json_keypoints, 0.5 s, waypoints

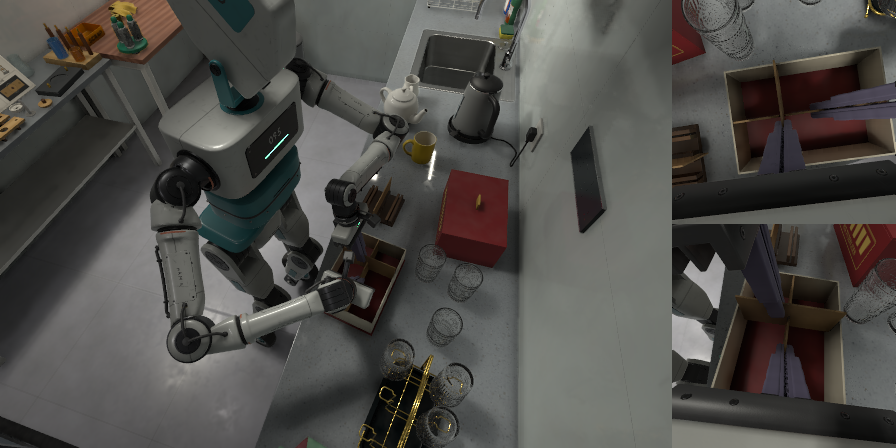R 430 -80 56, -3 60 -80, 100 5 0, 2. L 406 -16 82, 26 1 -96, 4 -100 0, 2. Base. Camera 611 -519 1000, -29 50 -81, 87 48 -1
{"right": {"points": [433.6, -151.4, 152.4, 419.1, -80.1, 56.4, 441.3, -79.1, 56.3]}, "left": {"points": [374.1, -17.4, 198.1, 406.0, -26.8, 82.3, 405.1, -5.1, 82.3]}, "base": [0.0, 0.0, 0.000]}

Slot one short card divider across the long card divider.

{"right": {"points": [433.8, -151.9, 153.9, 420.1, -79.4, 58.8, 440.1, -78.5, 58.7]}, "left": {"points": [375.4, -16.7, 166.6, 406.0, -25.2, 50.4, 405.3, -5.0, 50.5]}}
